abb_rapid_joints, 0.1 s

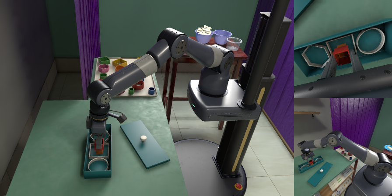R joints -32 71 33 -2 74 33, 629 344 57, 6 -1 -100, 2 100 0, 33. Torso joints 486. Base. Camera 581 1075 754, -14 -82 -56, -99 13 6
MoveAbsJ [-31.8,70.8,32.8,-2.1,73.7,33.4], vmax, fine, tool0;
g_MoveTo 32.9;
Set_torso [486.2];
Set_base [0.0,0.0,0.0];

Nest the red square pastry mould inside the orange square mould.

MoveAbsJ [-31.8,71.2,33.0,-2.1,73.2,33.5], vmax, fine, tool0;
g_MoveTo 23.9;
Set_base [0.1,-0.2,0.0];
